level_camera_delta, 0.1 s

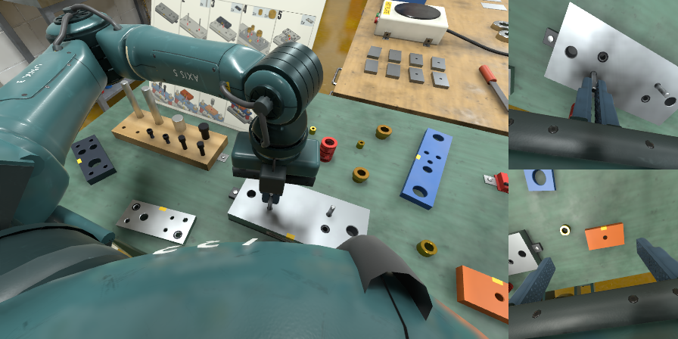R 368 230 108, 0 100 0, 91 0 -41, 110. L 29 335 206, 0 100 1, 99 0 -16, 6. Base. Head 24 52. Camera 411, 0 79 61, 100 0 0

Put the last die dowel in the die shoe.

L500505500500500500494 B500500500
